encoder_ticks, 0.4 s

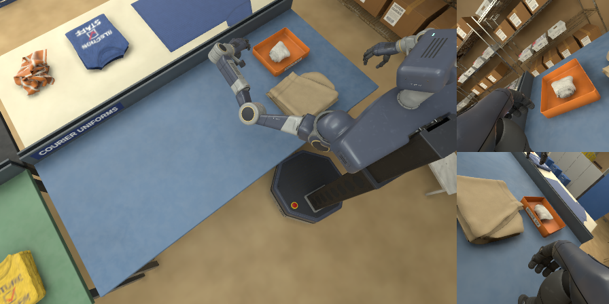R joints 106 55 -71 118 86 -90 -33, 333 -346 973, 0 0 -100, 79 61 0, 44, tips 15 17 124, 21 76 125, 4 76 125, -13 77 122, -28 79 109. L joints 30 74 -50 35 99 -77 -72, 679 209 992, 14 -26 -95, -40 87 -30, 80, tips 15 1 124, 21 -94 125, 4 -94 125, -13 -95 122, -27 -92 108. Torso joints 580. Base. Camera -69 673 2016, 30 -15 -94, -47 -88 -1
3257,2670,1240,3389,3025,1023,1672,44,15,17,124,21,76,125,4,76,125,-13,77,122,-28,79,109,2389,2888,1479,2450,3170,1176,1231,80,15,1,124,21,-94,125,4,-94,125,-13,-95,122,-27,-92,108,580,0,0,2048

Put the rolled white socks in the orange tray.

done
